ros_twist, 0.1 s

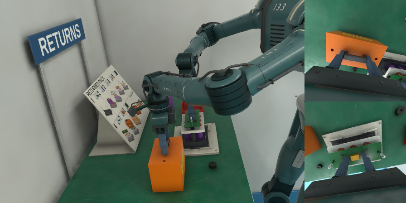R 413 -92 111, 1 -1 -100, -1 -100 1, 40. L 498 146 116, 0 0 -100, -2 -100 0, 64. Base. Camera 366 1053 593, 16 -93 -34, -98 -11 -15

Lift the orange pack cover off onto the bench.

right_twist: {linear: {x: 0.000, y: -0.001, z: 0.005}, angular: {x: 0.01, y: 0.05, z: 0.00}}
right_gripper: {position: 0.018}
left_twist: {linear: {x: -0.004, y: 0.002, z: -0.001}, angular: {x: 0.00, y: 0.00, z: 0.04}}
left_gripper: {position: 0.100}
cmd_vel: {linear: {x: 0.000, y: 0.000}, angular: {z: 0.00}}
